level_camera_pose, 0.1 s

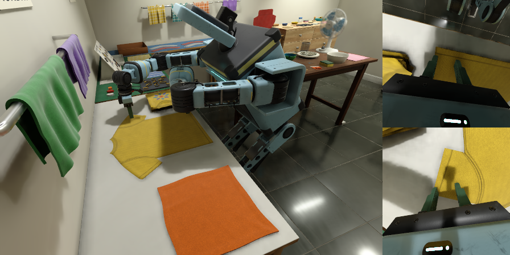R -367 542 953, 0 100 -1, 33 -1 -94, 41. L -56 541 977, 0 100 0, 33 0 -94, 41. Base. Camera 1349, -3 56 83, 100 5 0
R408635488500600499533499406041 L486635494500600500533500406041 B500500500

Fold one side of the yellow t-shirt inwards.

R408636488 L486636494501600500533500406041
